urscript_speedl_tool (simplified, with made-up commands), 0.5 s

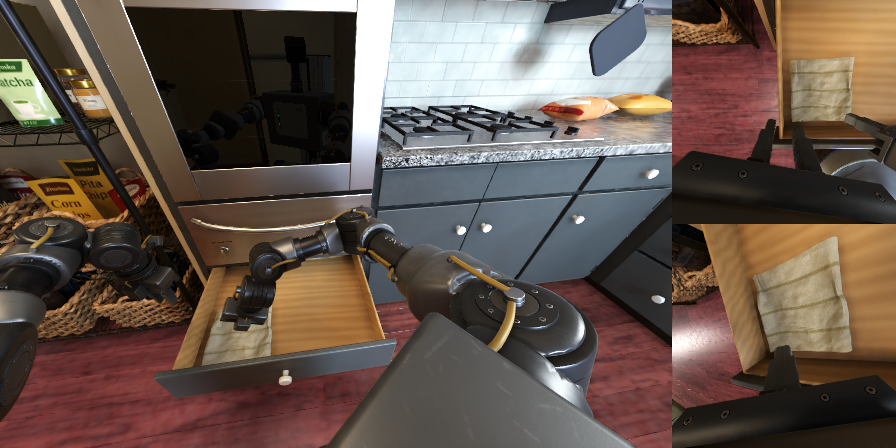R -288 628 355, -48 87 9, 87 46 16, 0. L -443 501 355, -6 99 12, 99 7 -11, 25. Camera 1118, 0 59 81, 100 0 0

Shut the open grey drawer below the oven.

right: speedl(in_tool([-0.129, 0.035, -0.074, -0.13, 0.22, 0.65]), a=5)
right: rq_move(255)
left: speedl(in_tool([0.000, 0.000, 0.000, 0.00, 0.00, 0.00]), a=5)
left: rq_move(198)
